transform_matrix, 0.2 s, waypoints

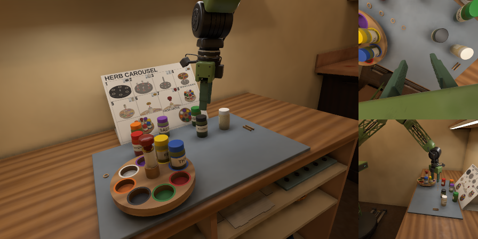R 1007 -52 167, 8 10 -99, 71 -70 -1, 55. Base. Camera 512 258 372, 84 -37 -39, -44 -89 -11
matrix: 0.700 0.710 0.080 1.007 0.703 -0.704 0.097 -0.052 0.125 -0.011 -0.992 0.167; gripper: 0.055
base: 0.000 0.000 0.000

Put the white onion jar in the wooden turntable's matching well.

matrix: 0.701 0.710 0.067 1.035 0.707 -0.704 0.068 -0.099 0.096 0.000 -0.995 0.162
